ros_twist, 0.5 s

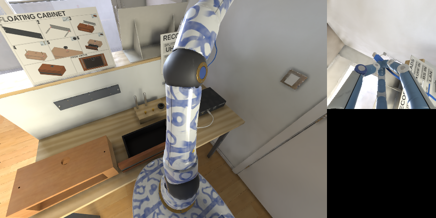R 477 -517 1560, 68 -73 -1, -2 -1 -100, 0, tips 0 -3 145, 7 4 146, -7 4 146. Base. Camera 5 108 1567, 55 -37 -75, -55 -83 0

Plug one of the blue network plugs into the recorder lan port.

twist: {linear: {x: 0.005, y: 0.016, z: -0.034}, angular: {x: 0.07, y: 0.07, z: 0.08}}
gripper: {position: 0.042}
thumb: {thumb_x: 0.000, thumb_y: 0.000, thumb_z: 0.000}
index: {index_x: 0.000, index_y: 0.000, index_z: 0.000}
middle: {middle_x: 0.000, middle_y: 0.000, middle_z: 0.000}
cmd_vel: {linear: {x: 0.000, y: 0.000}, angular: {z: 0.000}}
